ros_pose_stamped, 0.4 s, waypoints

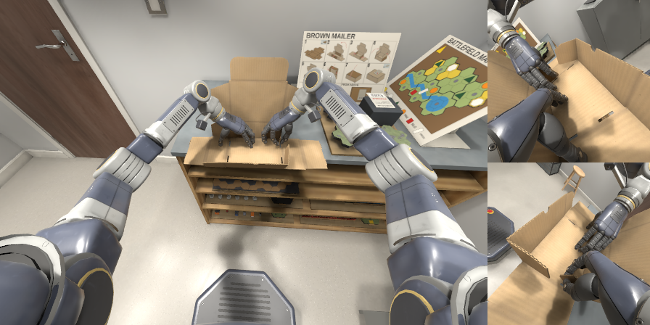R 598 -112 889, 1 -20 -98, -2 98 -20, 23, tips 18 49 120, 21 63 125, 4 110 124, -13 110 120, -29 109 100. L 595 65 864, 1 -2 -100, -1 100 -2, 96, tips 15 14 122, 21 -107 124, 5 -107 123, -13 -110 120, -28 -107 100. Base. Head 3 51. Camera 108 5 1366, 62 4 -78, 6 -100 0
right_pose: {position: {x: 0.5983, y: -0.1116, z: 0.8887}, orientation: {x: -0.010, y: 0.995, z: -0.103, w: 0.005}}
right_gripper: {position: 0.0228}
right_thumb: {thumb_x: 0.0178, thumb_y: 0.0488, thumb_z: 0.1203}
right_index: {index_x: 0.0209, index_y: 0.0633, index_z: 0.1254}
right_middle: {middle_x: 0.0044, middle_y: 0.1098, middle_z: 0.1237}
right_ring: {ring_x: -0.0125, ring_y: 0.1097, ring_z: 0.1199}
right_little: {little_x: -0.0285, little_y: 0.1085, little_z: 0.0995}
left_pose: {position: {x: 0.5954, y: 0.0646, z: 0.8636}, orientation: {x: -0.003, y: 1.000, z: -0.009, w: 0.007}}
left_gripper: {position: 0.0960}
left_thumb: {thumb_x: 0.0149, thumb_y: 0.0138, thumb_z: 0.1219}
left_index: {index_x: 0.0209, index_y: -0.1070, index_z: 0.1237}
left_middle: {middle_x: 0.0045, middle_y: -0.1073, middle_z: 0.1230}
left_ring: {ring_x: -0.0128, ring_y: -0.1098, ring_z: 0.1202}
left_little: {little_x: -0.0279, little_y: -0.1073, little_z: 0.1001}
base: {forward: 0.0000, left: 0.0000, turn_left: 0.000}
head: {pan: 0.060, tilt: 0.898}

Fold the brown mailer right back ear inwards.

right_pose: {position: {x: 0.5909, y: -0.1121, z: 0.8701}, orientation: {x: -0.012, y: 0.995, z: -0.103, w: 0.002}}
right_gripper: {position: 0.0079}
right_thumb: {thumb_x: 0.0168, thumb_y: 0.0670, thumb_z: 0.1112}
right_index: {index_x: 0.0205, index_y: 0.0509, index_z: 0.1215}
right_middle: {middle_x: 0.0036, middle_y: 0.1093, middle_z: 0.1235}
right_ring: {ring_x: -0.0126, ring_y: 0.1104, ring_z: 0.1205}
right_little: {little_x: -0.0286, little_y: 0.1086, little_z: 0.0996}
left_pose: {position: {x: 0.5941, y: 0.0662, z: 0.8547}, orientation: {x: -0.002, y: 1.000, z: 0.004, w: 0.002}}
left_thumb: {thumb_x: 0.0149, thumb_y: 0.0145, thumb_z: 0.1217}
left_index: {index_x: 0.0209, index_y: -0.1086, index_z: 0.1225}
left_middle: {middle_x: 0.0041, middle_y: -0.1090, middle_z: 0.1240}
left_ring: {ring_x: -0.0129, ring_y: -0.1097, ring_z: 0.1200}
left_little: {little_x: -0.0285, little_y: -0.1078, little_z: 0.0995}
base: {forward: 0.0005, left: 0.0002, turn_left: 0.000}
